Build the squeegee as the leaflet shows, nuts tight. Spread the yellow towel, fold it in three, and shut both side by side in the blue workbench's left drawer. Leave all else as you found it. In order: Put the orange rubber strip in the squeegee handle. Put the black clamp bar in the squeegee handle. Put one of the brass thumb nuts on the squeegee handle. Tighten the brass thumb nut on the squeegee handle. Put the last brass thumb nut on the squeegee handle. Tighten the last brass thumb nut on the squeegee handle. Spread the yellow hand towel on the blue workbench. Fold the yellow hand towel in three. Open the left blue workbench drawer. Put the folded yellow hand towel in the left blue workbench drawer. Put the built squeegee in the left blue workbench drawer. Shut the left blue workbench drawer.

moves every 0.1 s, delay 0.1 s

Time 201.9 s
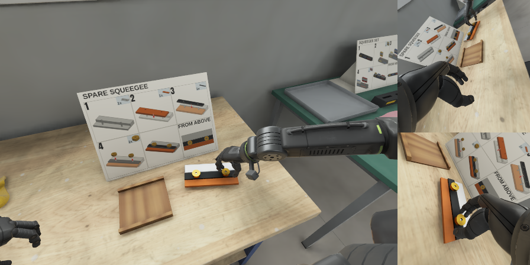C543 R521623331503600499419503558034t512516605i520563605m505563605r492533555l482533550e605551296 L409602268500600500443500418034t512484604i520438605m505438605r492466556l482467550e377559179 E480543

R499505501500458503500e495508508
R499502500501474503500m501498500
hold
Rm500499500
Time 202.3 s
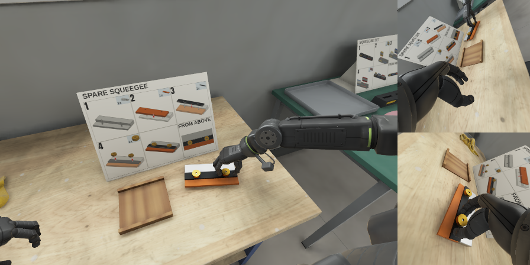C543 R521625331501600500401501511034t512516605i520563605m505563605r492533555l482533550e604553297 L409602268500600500443500418034t512484604i520438605m505438605r492466556l482467550e377559178 E480543

R500499499
hold
R500499500t500505500i499496500m500495500
R500499501t500506500i499495500m500494500
R500499502t500506500i500495500m500499500
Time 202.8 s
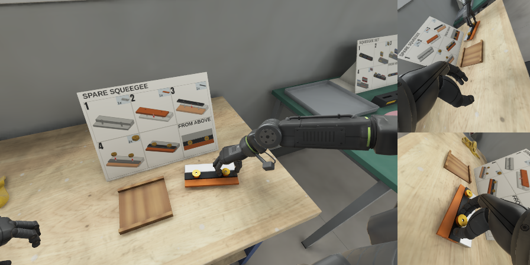C543 R521625331500600500400500507033t512516605i520562605m505562606r492533555l482533550e603553297 L409602268500600500443500418034t512484604i520438605m505438605r492466556l482467550e377559178 E480543

Rt500505500i500495500
R501500501t500505500i500500499m500501499
Rt500505500i500501500
Rt500502499i500497499m500498499
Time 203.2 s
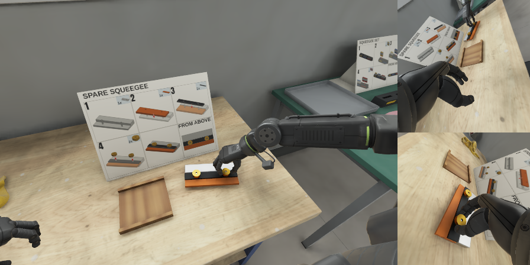C543 R521625332500600500400500508024t512523605i520558606m505561606r492533555l482533550e603553298 L409602268500600500443500418034t512484604i520438605m505438605r492466556l482467550e377559178 E480543

R501501500t501513496i499490498m500492498r499501499l501500499
R500503499t502523491i498484496m500487496r500500498l501500498
R500504499t503525490i498483496m499487496r500500497
R501504499500502500500t502522492i498485496m499491497l501500498
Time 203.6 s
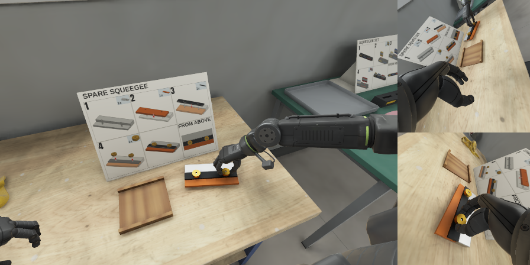C543 R521625332500600500400500508020t513525604i521558605m505558605r492534554l482533549e603553298 L409602268500600500443500418034t512484604i520438605m505438605r492466556l482467550e377559178 E480543

R502504499499507500500t503525489i497485495m500490496r500500498l500500498
R502504498499513500500t504528487i497483494m500489496r500500498
R502503499500519500500t504529486i497482494m500488495r500500498l500500498
R502503499500523500500r500500498
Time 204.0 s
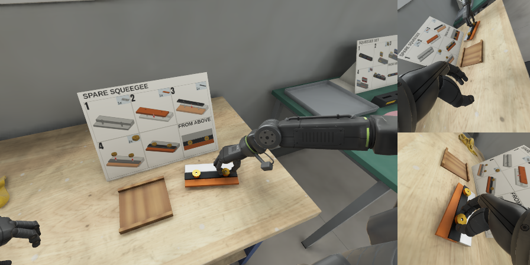C543 R521626333500600500401500514018t511526604i520557605m505557604r492533551l482533546e603553298 L409602268500600500443500418034t512484604i520438605m505438605r492466556l482467550e377559179 E480543

R502503500500526500500t507529487r500500498l500501498
R502503500500527500500t508528487
R502503500500528500500
R502503500500529500500t510528487r499501499l500501499
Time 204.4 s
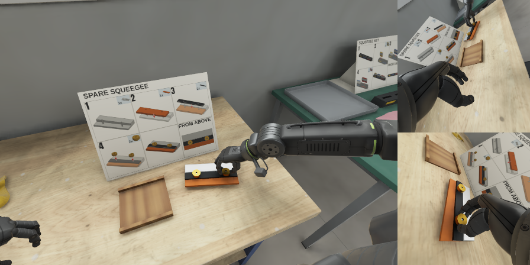C543 R521626333500600500408500540017t508527603i521557605m505558604r492533549l482534544e605554296 L409602269500600500443500418034t512484604i520438605m505438605r492466556l482467550e377559179 E480543

R502503500500532500500
R502502501501535501500
R502502501501538501500
R503502501501541501500t513528487m499486495r500501499l500501499
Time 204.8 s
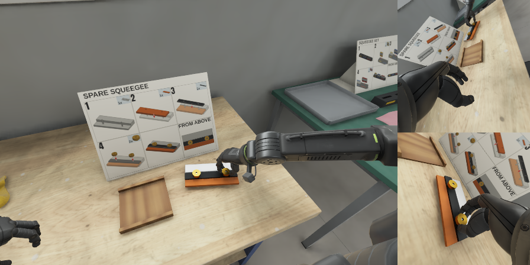C543 R521626332500600500426500568017t507527603i521556605m505558604r491534548l482535543e606556295 L409602269500600500443500418034t512484604i520438605m505438605r492466556l482467550e377559179 E480543

R503502501500544500500e481505520
R502502500500541500500t517528487i496483494m499485494
R501502499500529500500
hold
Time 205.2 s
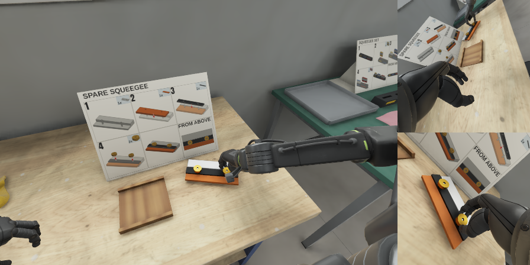C543 R521626333500600500464500593016t505528603i521555605m505558605r491535547l482535543e601557300 L409602268500600500443500418034t512484604i520438605m505438605r492466556l482467550e377559179 E480543

Rt519528486r500501500
hold
Rt520528486i495481493
hold
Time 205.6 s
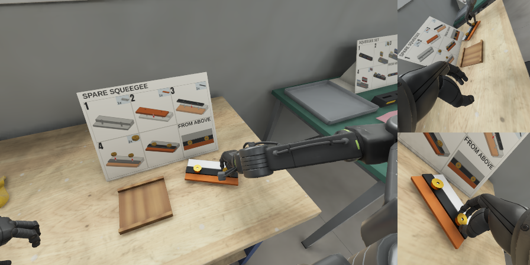C543 R521626332499600500476499597015t505528602i522556605m504556604r492536547l482536543e599558302 L409602268500600500443500418034t512484604i520438605m505438605r492466556l482467550e377559179 E480543

hold
R500502499500491499500t512520493i497487496m500492497
R500502499500483500500t504505499i499497499m500498499
R501501499500484500500t500499500i501501500m500501500
R501499499t500499500i500501500m500501500
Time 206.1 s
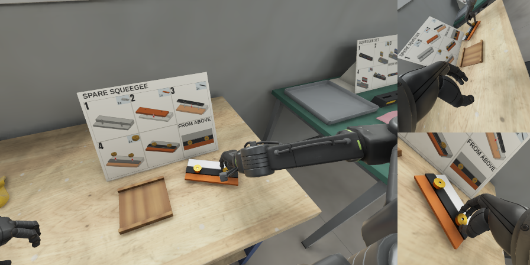C543 R521626332500600500468500595016t505527603i521557605m503557604r492536547l482536543e600557301 L409602268500600500443500418034t512484604i520438605m505438605r492466556l482467550e377559179 E480543

R500498499500496500500t500498500i500502500m500502500
R500497499t500498500i500502500m500502500
R500497499t502491500i500506500m501507500r500500501l500500501
Rt506489501i499504500m501507501r500499504l501498503
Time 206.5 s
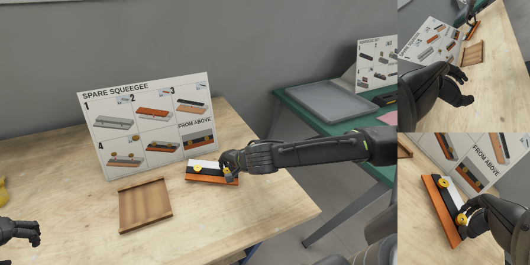C543 R521626332500600500460500592022t505525603i522559605m503559604r492536547l482536543e602557299 L409602268500600500443500418034t512484604i520438605m505438605r492466556l482467550e377559178 E480543

Rt506492501m502505501r500499503l501498505
Rt505497501i498500500m501500501r500499505l500499503
Rm501497500l501498503
Rr500500503l500499502
